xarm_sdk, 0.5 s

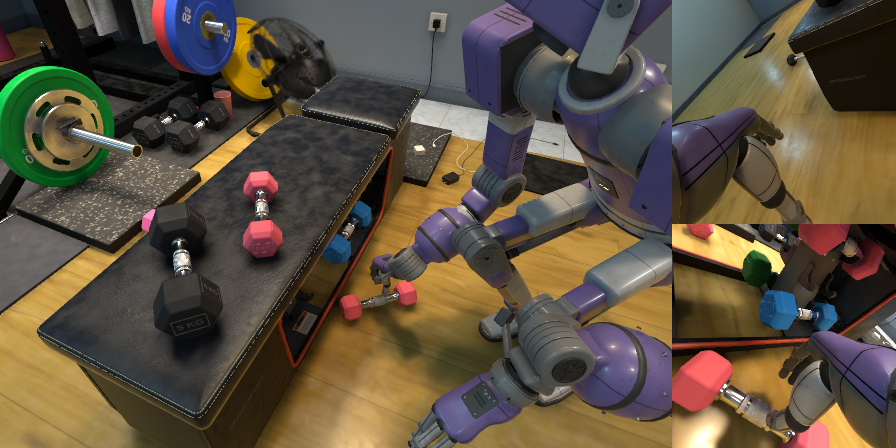R 330 -307 102, 1 -2 -100, -3 -100 2, 45, tips 15 17 125, 21 77 125, 4 76 125, -13 77 121. L 479 210 390, 0 0 -100, -100 0 0, 96, tips 15 12 123, 21 -106 124, 4 -106 125, -13 -107 122. Camera 737 395 1052, -27 -70 -66, -94 35 0
right.set_servo_cartesian([330.1, -306.5, 101.6, 179.1, -0.4, -2.0])
right.set_gripper_position(395)
right.move_thumb(14.8, 16.9, 124.6)
right.move_index(21.1, 76.7, 125.4)
right.move_middle(3.9, 76.3, 125.2)
right.move_ring(-12.7, 77.3, 121.2)
left.set_servo_cartesian([479.3, 209.7, 390.0, -179.9, 0.0, -90.0])
left.set_gripper_position(850)
left.move_thumb(15.1, 12.0, 123.1)
left.move_index(21.1, -105.7, 124.2)
left.move_middle(4.0, -106.2, 125.3)
left.move_ring(-12.5, -106.9, 121.5)

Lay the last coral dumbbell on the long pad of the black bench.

right.set_servo_cartesian([334.6, -297.1, 94.6, 180.2, -0.3, -3.7])
right.set_gripper_position(393)
right.move_thumb(14.7, 17.0, 124.7)
right.move_index(21.2, 76.8, 125.5)
right.move_ring(-11.9, 78.0, 120.7)
left.set_servo_cartesian([479.3, 209.7, 389.9, -179.9, 0.0, -90.0])
